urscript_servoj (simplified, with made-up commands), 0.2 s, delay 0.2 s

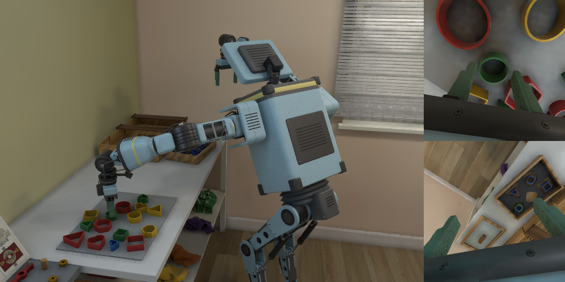R joints 145 3 -71 73 -67 115 -100, 431 20 411, 0 0 -100, 0 100 0, 110. L joints 92 110 -92 65 109 -71 27, 163 813 45, -1 0 -100, -97 26 1, 51. Torso joints 400. Base. Camera -1164 1330 841, 75 -57 -35, -60 -80 1
right: servoj([2.5365, 0.0574, -1.2471, 1.2730, -1.1640, 2.0152, -1.7518])
right: rq_move(0)
left: servoj([1.5985, 1.9119, -1.6018, 1.1349, 1.9051, -1.2305, 0.4722])
left: rq_move(136)
set_torso([0.400])
set_base([0.000, 0.000, 0.0000])

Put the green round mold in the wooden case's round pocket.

left: servoj([1.6011, 1.9020, -1.6295, 1.1291, 1.9167, -1.2068, 0.4663])
